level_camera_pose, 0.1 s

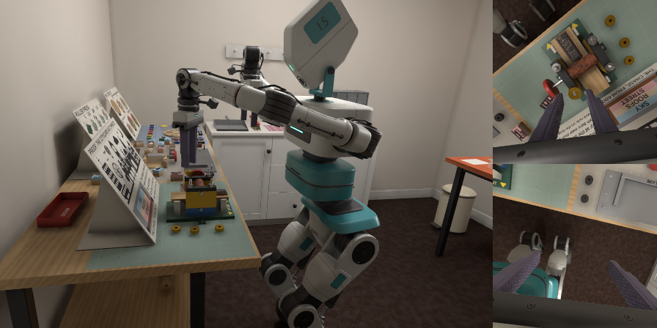R 22 245 1336, 0 100 0, -29 0 96, 128. L -168 328 1007, 0 100 0, -26 0 -97, 42. Base. Camera 1327, 2 31 95, 100 -5 0
R505561584500600500471500596128 L458582502500600500474500403042 B500500500

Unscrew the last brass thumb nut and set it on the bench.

L458586502
